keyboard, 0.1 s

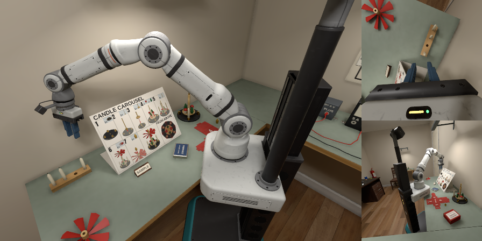R -448 494 606, -4 99 -13, -93 1 38, 29. Base. Camera 725, 0 58 82, 100 1 0

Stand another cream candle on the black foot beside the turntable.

> a16 f18 s11
